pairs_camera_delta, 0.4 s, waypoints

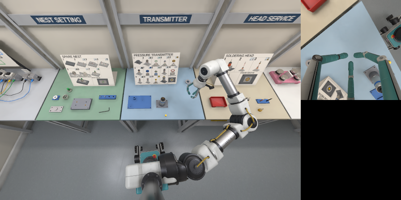R 336 -44 873, 0 46 89, -91 37 -19, 19, tips 0 -16 199, 14 8 199, -14 8 199. Base. Camera 1778, 0 -45 -90

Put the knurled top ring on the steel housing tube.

position x=+0 y=+0 z=+0 rotation rx=+0.0 ry=+0.1 rz=+0.0 grip=+1 thumb thumb_x=+0 thumb_y=+0 thumb_z=+0 index index_x=+0 index_y=+0 index_z=+0 middle middle_x=+1 middle_y=-1 middle_z=+0 | base forward=-5 left=-92 turn_left=-0.1
